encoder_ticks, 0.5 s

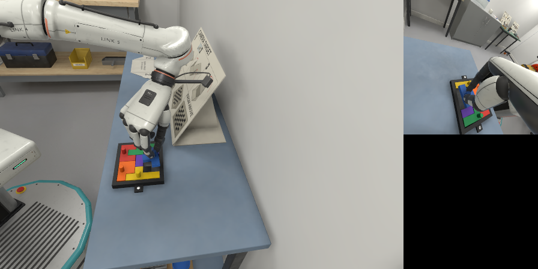R joints -34 44 59 -74 130 86, 625 242 875, 0 -1 -100, -17 -99 1, 0, tips 21 51 176, 23 80 178, 9 63 90, -14 60 80, -31 59 73. Torso joints 372. Base. Camera 887 -137 1352, -22 71 -67, 93 36 7
1664,2547,2722,1205,3528,3031,0,21,51,176,23,80,178,9,63,90,-14,60,80,-31,59,73,372,0,0,2048

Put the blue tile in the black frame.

1663,2554,2737,1234,3494,3063,0,23,69,171,26,62,171,9,64,89,-14,62,79,-31,59,72,372,0,0,2048
